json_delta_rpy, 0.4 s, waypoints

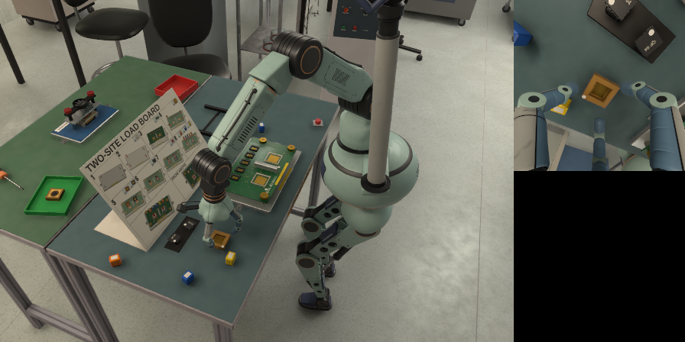R 329 464 51, 0 0 -100, -15 -99 0, 71, tips 0 -43 146, 38 22 147, -38 22 146. Base. Camera 69 1169 987, 15 -71 -68, -98 -21 1

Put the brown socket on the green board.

{"arm": {"position": {"x": -0.1, "y": 0.0, "z": -19.1}, "grip": 0.48, "thumb": {"thumb_x": 0.0, "thumb_y": 2.5, "thumb_z": 0.0}, "index": {"index_x": -2.7, "index_y": -1.1, "index_z": 0.0}, "middle": {"middle_x": 2.2, "middle_y": -1.0, "middle_z": 0.0}}}
